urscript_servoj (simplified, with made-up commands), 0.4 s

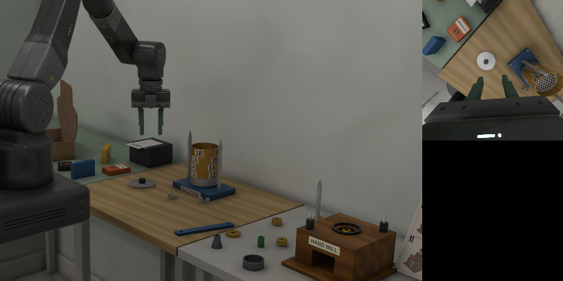R joints -22 43 88 -1 48 -29, 543 128 172, 0 -1 -100, 79 -62 1, 42. Torso joints 456. Base. Camera -674 -1419 658, 66 70 -25, 73 -68 3
servoj([-0.3921, 0.7581, 1.5443, -0.0105, 0.8379, -0.5048])
rq_move(159)
set_torso([0.456])
set_base([0.000, 0.000, 0.0000])

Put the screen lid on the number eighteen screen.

servoj([-0.4426, 0.9111, 1.5853, -0.0065, 0.6439, -0.4563])
set_base([0.000, 0.000, 0.0001])
